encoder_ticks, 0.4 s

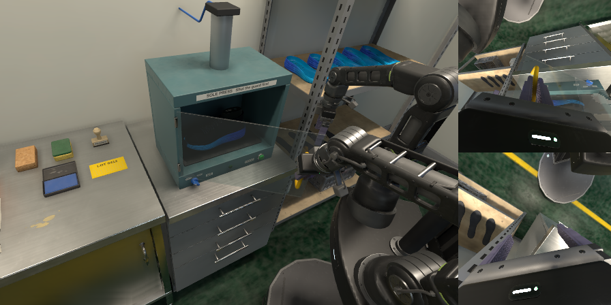R joints -90 35 -139 128 11 64 -54, 272 -398 107, 0 0 -100, 0 100 0, 110. L joints -56 -9 -17 126 -3 50 -32, 344 -33 190, 17 -47 -87, 94 33 0, 12. Torso joints 531. Camera 459 561 740, 14 -74 -66, -96 -26 8
1018,2450,466,3503,2171,2778,1429,110,1406,1944,1850,3484,2013,2615,1685,12,531

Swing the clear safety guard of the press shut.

1019,2449,466,3503,2171,2779,1429,110,1372,2132,1919,3360,2016,2549,1841,9,531
